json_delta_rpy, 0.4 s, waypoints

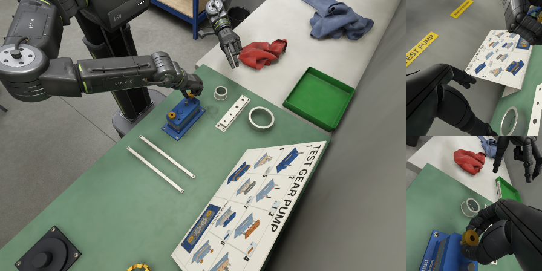R 478 -92 103, 0 0 -100, 35 94 0, 18, tips 12 24 104, 20 54 105, 5 54 105, -8 35 47, -18 35 43. L 540 71 165, 67 -20 -72, -47 64 -61, 80, tips 13 7 104, 20 -85 106, 5 -86 105, -9 -34 55, -19 -34 49. Base. Camera 779 -466 690, -25 40 -88, 80 59 4

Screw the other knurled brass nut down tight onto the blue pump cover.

{"right": {"position": {"x": 0.3, "y": -0.2, "z": -8.3}, "rotation": {"roll": 0.0, "pitch": 0.0, "yaw": -0.8}, "grip": 0.03, "thumb": {"thumb_x": 2.0, "thumb_y": 13.7, "thumb_z": -3.9}, "index": {"index_x": -1.8, "index_y": -7.9, "index_z": -2.2}, "middle": {"middle_x": -0.3, "middle_y": -6.2, "middle_z": -2.1}, "ring": {"ring_x": -0.1, "ring_y": 0.1, "ring_z": -0.1}, "little": {"little_x": 0.2, "little_y": 0.0, "little_z": -0.1}}, "left": {"position": {"x": 0.1, "y": 0.2, "z": 0.0}, "thumb": {"thumb_x": 0.2, "thumb_y": 0.7, "thumb_z": -0.3}, "index": {"index_x": -0.1, "index_y": 0.9, "index_z": 0.0}, "middle": {"middle_x": 0.0, "middle_y": -0.1, "middle_z": 0.0}, "ring": {"ring_x": 0.0, "ring_y": 0.1, "ring_z": -0.1}, "little": {"little_x": 0.3, "little_y": 0.0, "little_z": -0.2}}}
